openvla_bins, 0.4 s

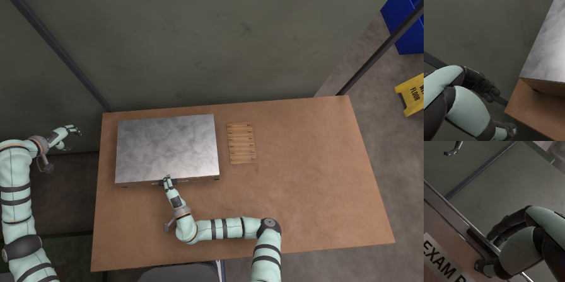R -170 164 955, -31 -52 80, -21 -78 -59, 30, tips 13 18 105, 18 61 106, 4 61 106. L -494 -1 868, 5 22 97, -42 89 -18, 43, tips 12 -12 104, 18 -67 105, 3 -67 105. Base. Camera 1891, 0 -35 -94

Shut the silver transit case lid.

130 134 123 126 128 126 255 128 111 127 128 142 128 128 147 128 128 128 128 128 128 128 255 128 141 127 128 118 128 128 115 128 128 128 128
